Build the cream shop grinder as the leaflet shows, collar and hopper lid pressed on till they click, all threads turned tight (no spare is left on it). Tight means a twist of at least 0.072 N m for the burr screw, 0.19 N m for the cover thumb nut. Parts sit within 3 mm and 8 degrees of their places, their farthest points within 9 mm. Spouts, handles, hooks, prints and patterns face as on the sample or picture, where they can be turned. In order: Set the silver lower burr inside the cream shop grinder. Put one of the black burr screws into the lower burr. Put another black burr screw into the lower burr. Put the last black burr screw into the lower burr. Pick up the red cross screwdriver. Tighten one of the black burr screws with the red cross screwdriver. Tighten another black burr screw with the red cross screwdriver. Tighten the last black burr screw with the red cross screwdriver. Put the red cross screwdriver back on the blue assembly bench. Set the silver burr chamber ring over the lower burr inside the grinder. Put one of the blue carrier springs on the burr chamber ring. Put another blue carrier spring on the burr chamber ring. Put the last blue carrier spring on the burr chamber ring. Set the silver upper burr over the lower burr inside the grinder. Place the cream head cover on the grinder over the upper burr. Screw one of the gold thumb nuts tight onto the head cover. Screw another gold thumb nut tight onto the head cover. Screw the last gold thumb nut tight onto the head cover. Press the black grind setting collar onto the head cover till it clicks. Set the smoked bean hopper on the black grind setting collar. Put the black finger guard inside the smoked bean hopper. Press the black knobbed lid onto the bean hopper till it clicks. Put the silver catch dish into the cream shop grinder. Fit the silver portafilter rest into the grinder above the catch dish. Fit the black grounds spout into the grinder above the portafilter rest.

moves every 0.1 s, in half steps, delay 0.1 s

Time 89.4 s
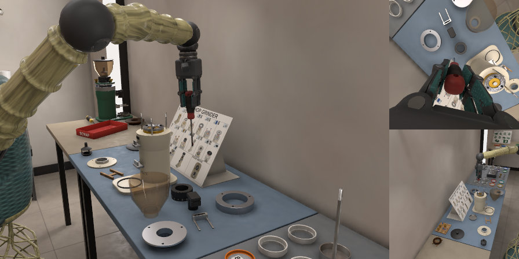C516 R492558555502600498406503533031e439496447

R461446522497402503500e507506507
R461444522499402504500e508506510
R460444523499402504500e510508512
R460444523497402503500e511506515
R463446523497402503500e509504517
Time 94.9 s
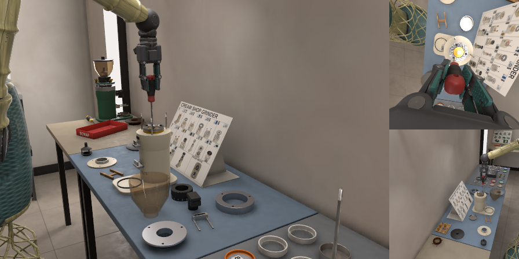C516 R456548575500600500594500533031e384451487

R499508499497600500500e478496534
R500508497499576501500e495500514
R499508499499548501500e502500510
R499508501497524500500e502500510
hold
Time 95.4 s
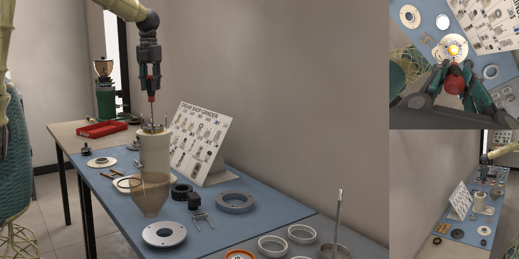C516 R456549575500600500594500465031e376449495

hold
hold
R499504499
R497500500e507502495
R499494501497486500500
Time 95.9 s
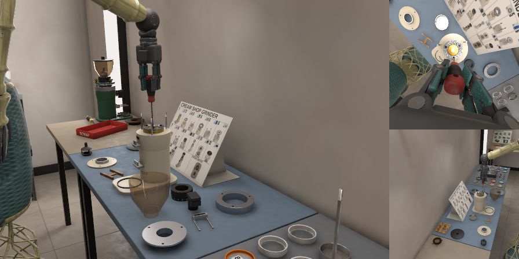C516 R456549575500600500593500462031e376449495

R499488501499468501500
R500490500500440500500e543512453
R500492500500414500500e565520432
R501496499501398501500e577528424
R500498500501390501500e582536428
